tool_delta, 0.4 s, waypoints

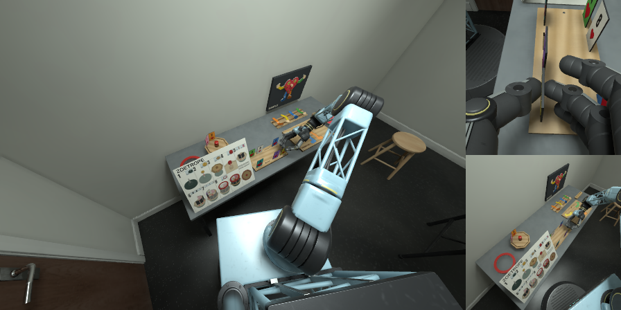R 366 829 676, -70 58 -41, -50 1 86, 0, tips 0 -13 175, 30 26 178, 0 9 177, -30 26 178. Camera 917, 0 81 59, 100 0 0

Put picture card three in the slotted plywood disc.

R505499497t500511496i500500500m500483492r500500500
